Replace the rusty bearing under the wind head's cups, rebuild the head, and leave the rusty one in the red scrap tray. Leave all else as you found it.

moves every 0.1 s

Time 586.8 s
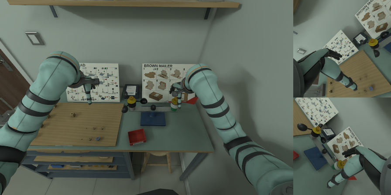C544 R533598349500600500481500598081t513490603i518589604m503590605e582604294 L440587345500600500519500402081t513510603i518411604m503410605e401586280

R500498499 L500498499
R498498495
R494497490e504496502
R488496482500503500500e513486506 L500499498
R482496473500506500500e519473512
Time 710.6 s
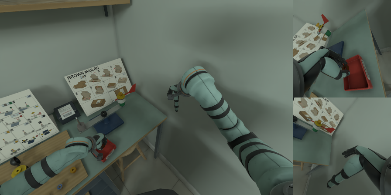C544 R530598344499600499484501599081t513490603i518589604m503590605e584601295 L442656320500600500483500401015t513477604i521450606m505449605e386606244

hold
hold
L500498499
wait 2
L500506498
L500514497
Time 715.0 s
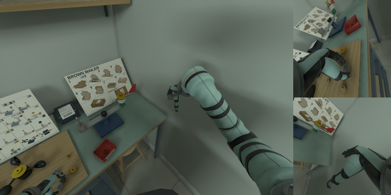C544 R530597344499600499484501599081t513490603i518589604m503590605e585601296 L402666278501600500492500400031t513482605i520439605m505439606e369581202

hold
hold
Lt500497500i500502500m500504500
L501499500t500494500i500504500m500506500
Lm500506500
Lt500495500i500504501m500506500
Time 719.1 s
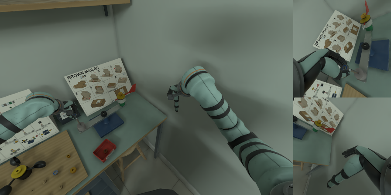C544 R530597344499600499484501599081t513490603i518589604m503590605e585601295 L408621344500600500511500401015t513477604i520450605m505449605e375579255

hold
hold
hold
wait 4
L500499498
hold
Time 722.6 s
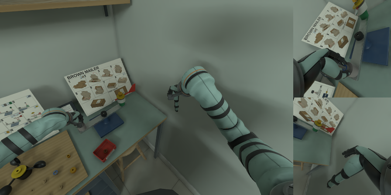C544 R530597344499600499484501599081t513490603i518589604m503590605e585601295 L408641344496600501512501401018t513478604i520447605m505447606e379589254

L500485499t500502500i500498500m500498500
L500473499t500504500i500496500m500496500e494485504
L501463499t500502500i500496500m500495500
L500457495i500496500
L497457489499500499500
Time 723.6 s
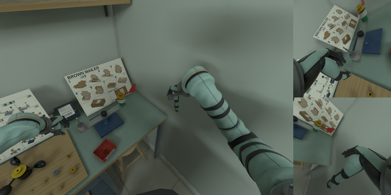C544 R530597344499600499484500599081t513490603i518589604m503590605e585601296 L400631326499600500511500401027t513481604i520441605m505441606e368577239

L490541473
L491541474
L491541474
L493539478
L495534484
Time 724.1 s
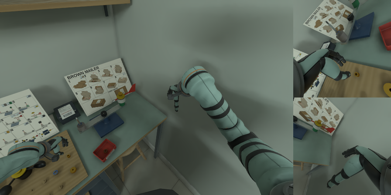C544 R530597344499600499484501599081t513490603i518589604m503590605e585601296 L395653314500600500511500401027t513481604i520441605m505441606e368585227

L497525491
L499516496
L501507499
hold
L501498499
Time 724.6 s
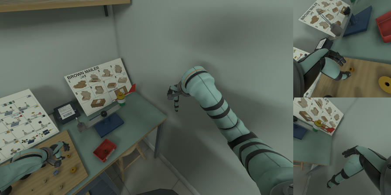C544 R530597344499600499484501599081t513490603i518589604m503590605e585601296 L394660312500600500511500401027t513481604i520441605m505441606e370589225

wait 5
L501499500
hold
L501498500
hold
hold
L502506499m500501499
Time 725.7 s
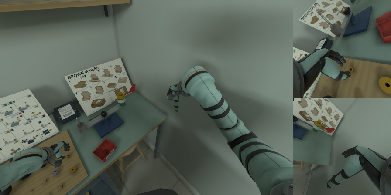C544 R530597344499600499484501599081t513490603i518589604m503590605e585601296 L395660312500600500511500401027t513481604i520441605m505441606e370589225

L503514499t500495500i500502500m500503499
L503516499t500498500m500501500
L501514499t500496500m500502500
L501507499t500501500m500499500
L501501499
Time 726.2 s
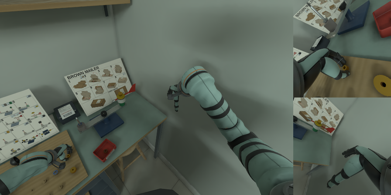C544 R530597344499600499484501599081t513490603i518589604m503590605e585601296 L395667312500600500511500401022t513477604i520443605m505443605e373594225

hold
hold
Lt500497500i500502500m500503500
Lt500495500i500505500m500505500
hold
Lt500496500i500505500m500505500
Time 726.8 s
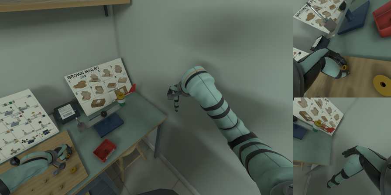C544 R530597344499600499484501599081t513490603i518589604m503590605e585601296 L395667312500600500511500401015t513475604i520447605m505447605e373594225

Lt500496500i500505500m500505500
Lt500496500i500505500m500505500
Lt500496500i500505500m500505500
Lt500498499i500501499m500501499
Lt500494498i499502499m500502499
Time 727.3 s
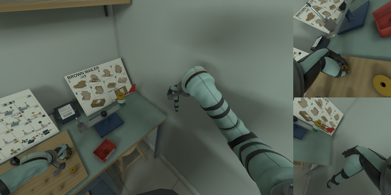C544 R530597344499600499484501599081t513490603i518589604m503590605e585601296 L395667312500600500511500401009t513473605i521452606m505451606e373594225

Lt501490496i499503498m500503497
Lt501489496i499505498m500505497
Lt501490497m500505498
hold
hold
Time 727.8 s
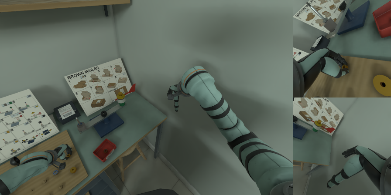C544 R530597344499600499484501599081t513490603i518589604m503590605e585601296 L395667312500600500511500401007t513471604i521452605m506450605e373594225

L501492500
L501484500
L502473504
L504465509
L507459516
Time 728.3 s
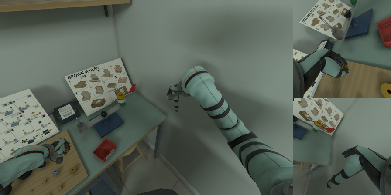C544 R530597344499600499484501599081t513490603i518589604m503590605e585601296 L397655315500600500511500401007t513471604i521452605m506451605e370589227

L509456522e495482523
L510455525
L510455525
L510455525
L510455525
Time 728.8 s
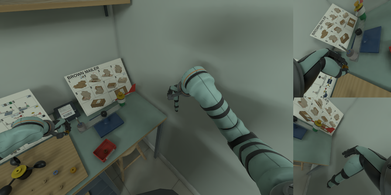C544 R530597344499600499484501599081t513490603i518589604m503590605e585601295 L402631329500600500511500401007t513471604i521452605m506450605e369580239

L511456526
L511460527
L511474528
L511491527
L507504517
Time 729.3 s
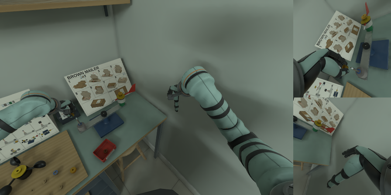C544 R530598344499600499484501599081t513490603i518589604m503590605e585601295 L407619344500600500511500401007t513471604i521451605m506450605e373577254

L503510505
L500507499
L500501498m499506497
hold
hold
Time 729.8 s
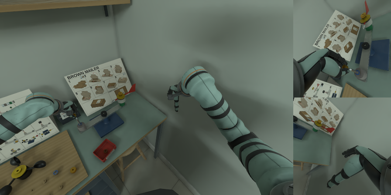C544 R530597344499600499484500599081t513490603i518589604m503590605e585601295 L408621344500600500511500401007t513471604i521452605m505451605e375579255

hold
hold
hold
hold
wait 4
L501501498
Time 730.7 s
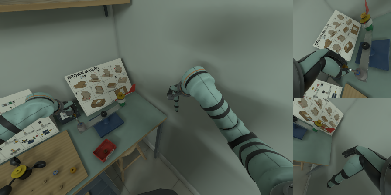C544 R530597344499600499484501599081t513490603i518589604m503590605e585601295 L408621344500600500511500401007t513471604i521452605m505451605e375579255

L502503497
L502504498
L501504499
L501505499
L501507499
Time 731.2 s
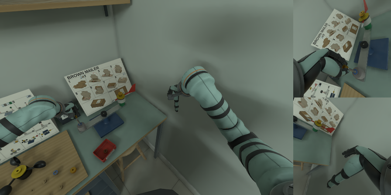C544 R530597344499600499484501599081t513490603i518589604m503590605e585601295 L408625344500600500511500401007t513471604i521452605m505451605e375580255

L500507499
L500505499500500500500
L501504499t499491497
L501504499
L501506498
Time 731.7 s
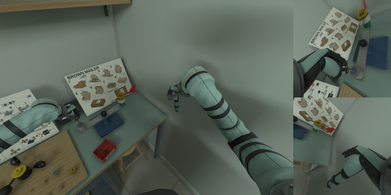C544 R530597344499600499484501599081t513490603i518589604m503590605e585601295 L408629344500600500511500401007t513471604i520452605m505451605e376582255

L500510498
L500516499
L500519499
L500516498
L500510498
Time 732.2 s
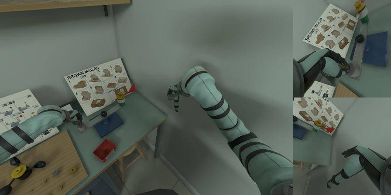C544 R530597344499600499484501599081t513490603i518589604m503590605e585601295 L408638344500600500511500401007t513471604i520452605m505451605e378587254

L501504499
hold
hold
hold
L500498499t500496499i499502500m500503499
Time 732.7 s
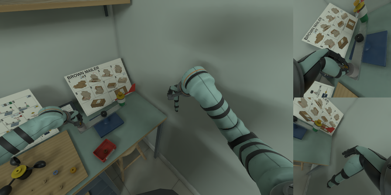C544 R530597344499600499484501599081t513490603i518589604m503590605e585601295 L408639344500600500511500401007t513471604i520452605m505451605e378587254

L500498499500501500500t501500500i500501500m500501500
Lt500501500i500499500m500499500
L500497499t500501500i500498500m500498500
L500492499t499502500i500498500m500498500
L501485499t500503500i500497500m500497500
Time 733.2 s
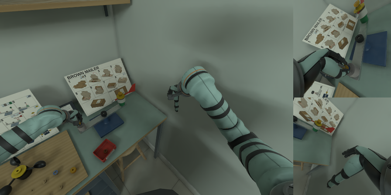C544 R530597344499600499484501599081t513490603i518589604m503590605e585601295 L408637344500600500510500400012t513473604i521449605m505448605e378587254

L501474499t500509500i500491500m500491500
L500465497i500491500
L498461491
L494464483t500503500i499497500m501497500
L490483470
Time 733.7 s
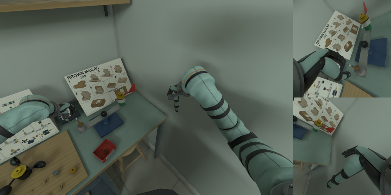C544 R530598344499600499484501599081t513490603i518589604m503590605e585601295 L406620339500600501510501400030t513482604i520440605m505439605e372578251

L487505460
L486520457i500499500
L487526458
L487529460
L487530462499499500500
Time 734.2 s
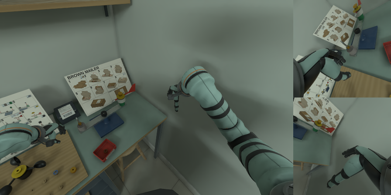C544 R530597344499600499484501599081t513490603i518589604m503590605e585601296 L399631319500600500510500400031t513482604i520439605m506439605e366575231

L488530462
L488530462
L488530462
L488530463
L490529468
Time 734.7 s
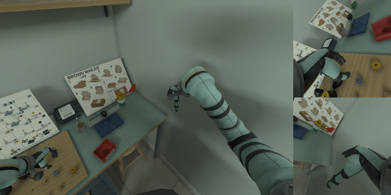C544 R530597344499600499484501599081t513490603i518589604m503590605e585601296 L391650297500600500511500401031t513482604i520439605m506439605e365574214

L493527476
L496522487
L499515495
L501507498
hold
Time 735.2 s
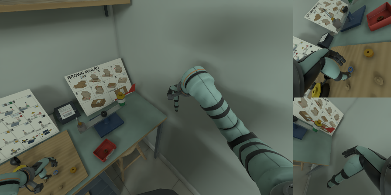C544 R530597344499600499484501599081t513490603i518589604m503590605e585601296 L389659292500600500511500401031t513482604i520439605m506439605e367579209

hold
hold
hold
L501507500
L502515500
L501516500
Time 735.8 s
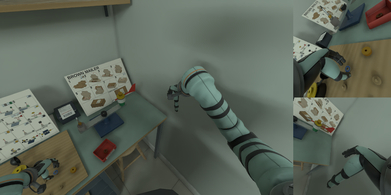C544 R530597344499600499484501599081t513490603i518589604m503590605e585601296 L390663293500600499511499401031t513482604i520439605m506439605e368582210

L501513499
L501507499e501504503
hold
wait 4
L501498500
hold
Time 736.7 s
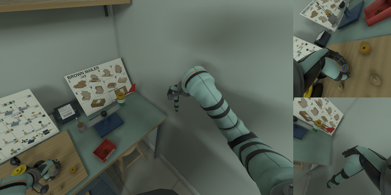C544 R530597344499600499484501599081t513490603i518589604m503590605e585601296 L390666293500600500511500401031t513482604i520439605m506439605e368584210

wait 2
L501499499t500495500i500505500m500505500
hold
Li500505500m500505500
L501498499t500496500i500505500m500505500
Lt500496500i500505500m500505500
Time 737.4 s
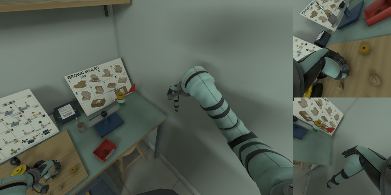C544 R530597344499600499484501599081t513490603i518589604m503590605e585601296 L390666293500600500511500401020t513477604i520445605m506445605e368584210

Li500505500m500505500
Lt500502500i500505500m500500499
Lt500498500i500501500m500502499
Lt500493498i500502499m500503498
Lt501488497i499502498m499505498
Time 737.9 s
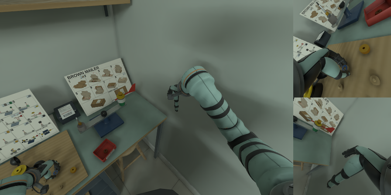C544 R530597344499600499484501599081t513490603i518589604m503590605e585601296 L390666293500600500511500401017t513477605i520449606m506447605e368584210

Lt501491498i499503499m499504499
hold
Lm500505499
hold
hold
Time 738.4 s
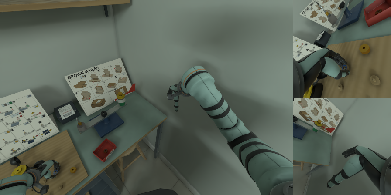C544 R530597344499600499484501599081t513490603i518589604m503590605e585601296 L390666293500600500511500401015t513476604i520448606m505447606e368584210

L501492499
L501484500
L503474506
L505466514
L509463524
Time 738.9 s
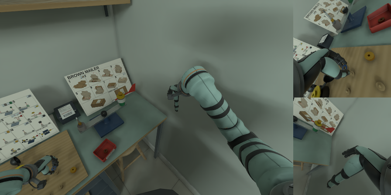C544 R530597344499600499484500599081t513490603i518589604m503590605e585601296 L391656296500600500511500401015t513476604i520448605m505447606e366579212

L512463532
L512462535
L512462535
L513462534t499493498
L513462534
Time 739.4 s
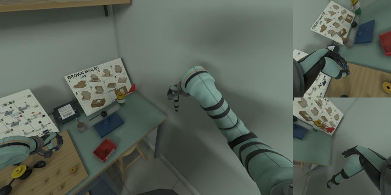C544 R530597344500600499484501599081t513490603i518589604m503590605e585601296 L397636314500600499511499401015t513476604i520448605m505447606e365576227

L512462534501500499500
L513462535
L513465537
L514470539
L514484537
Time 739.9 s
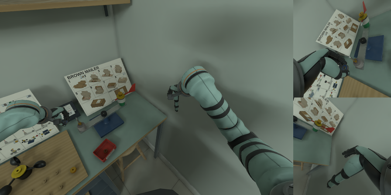C544 R530597344500600499484501599081t513490603i518589604m503590605e585601296 L405618335501600500511500401015t512476604i520449605m505447606e369574247

L512498533t500491498i500504499m500505498
L507508520t501490497m500506497
L503511507501500501500t501489497i499505498
L501508500
L500502498
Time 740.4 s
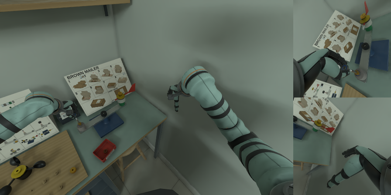C544 R530597344499600499484501599081t513490603i518589604m503590605e585601295 L408621344500600500511500401015t512476604i520449605m505448605e375578255

hold
hold
hold
hold
hold
L502502499
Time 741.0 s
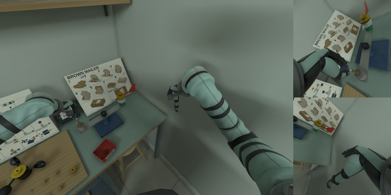C544 R530597344499600499484501599081t513490603i518589604m503590605e585601295 L408621344500600500511500401015t512476604i520449605m505448605e375579255

L503506499
L502506499
L501504499
L500505499
L500508499
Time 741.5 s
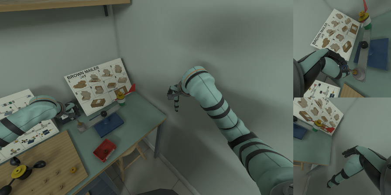C544 R530597344499600499484501599081t513490603i518589604m503590605e585601295 L408626344500600500511500401015t512476604i520449605m505448605e375581255

L501507499
L501505499
L501504499
L500504499
L500509499
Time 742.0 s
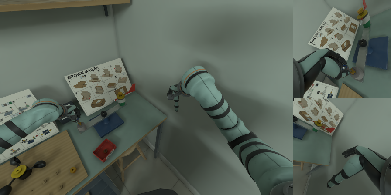C544 R530597344499600499484501599081t513490603i518589604m503590605e585601295 L408629344500600500511500401015t512476604i520449605m505448605e376583255

L501514499
L501515499
L501512499
L500506498
hold
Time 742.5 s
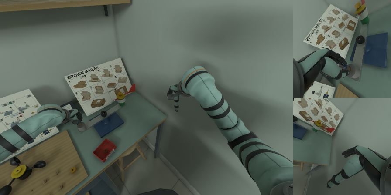C544 R530597344499600499484501599081t513490603i518589604m503590605e585601295 L408636344500600500511500401015t512476604i520449605m505448605e378586254

hold
L501498499
hold
hold
Lt501492498i500503499m500505498
L501498499500499500500t500497500i500501500m500502500
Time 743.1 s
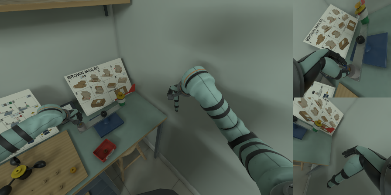C544 R530597344499600499484501599081t513490603i518589604m503590605e585601295 L409636344500600500511500401015t512476604i520449605m505448605e378586254

Lt500501500i500499500m500499500
L501497499t500501500i500499500m500499500
L500492499t500502500i500498500m500498500
L500485499t500502500i500497500m500498500
L500473499t500505500i500493500m500494500
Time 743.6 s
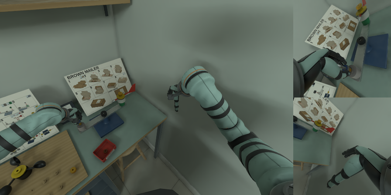C544 R530597344499600499484501599081t513490603i518589604m503590605e585601295 L408633344500600500511500401020t512478605i520446605m505445606e377585254

L499465497t500510500i500488500m500489500
L491465490500498500500t500515500i500484500m500485500
L480472481500496500500t500518500i500482500m500483500
L471488472500495500500i500486500m500487500
L466502466499494500500
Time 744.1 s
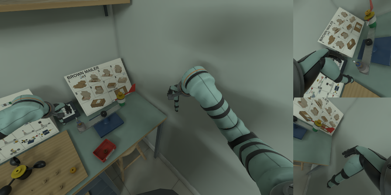C544 R530597344499600499484501599081t513490603i518589604m503590605e585601295 L402619339500600501515501401056t512495605i520426606m505427606e370575247

L464510465499493500500
L464515466500493500500
L466517467500493500500
L466518467499493500500
L466519467499494500500
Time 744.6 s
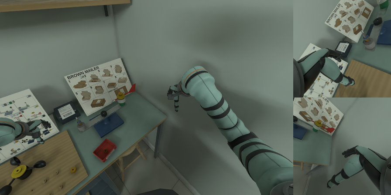C544 R530597344499600499484501599081t513490603i518589604m503590605e585601296 L381628319500600500529500404066t512500605i520421605m505422606e364569227

L467519467500494500500
L467518467500493500500
L466519467500493500500
L466519468500493500500
L468519469499493501500
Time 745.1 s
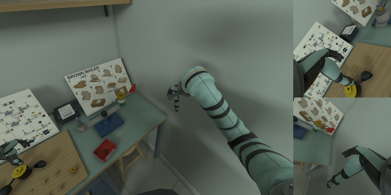C544 R530597344499600499484501599081t513490603i518589604m503590605e585601296 L361639302501600501541500409066t512500605i520421605m505422606e363563214

L473520473499494501500
L479520478500495500500
L488518487
L495514495e501509501
L500507498
